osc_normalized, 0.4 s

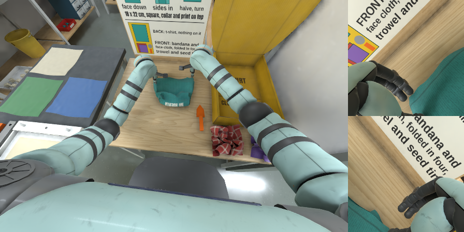R 655 -25 835, 2 0 -100, 100 8 2, 26, tips 13 20 105, 18 58 106, 4 59 105. L 605 176 817, 2 0 -100, -98 -17 -2, 30, tips 13 -18 105, 18 -60 105, 4 -61 105. Base. Head 7 55. Camera 137 9 1330, 44 7 -90, 11 -99 -2

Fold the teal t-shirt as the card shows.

[0.000, 0.000, 0.000, 0.000, 0.000, 0.000, 0.37, 0.000, 0.000, 0.000, 0.000, 0.000, 0.000, 0.000, 0.000, 0.000, 0.014, 0.011, -0.102, 0.000, 0.000, 0.000, 0.27, 0.000, 0.000, 0.000, 0.000, 0.000, 0.000, 0.000, 0.000, 0.000, 0.000, 0.000, 0.000, 0.000, 0.000]
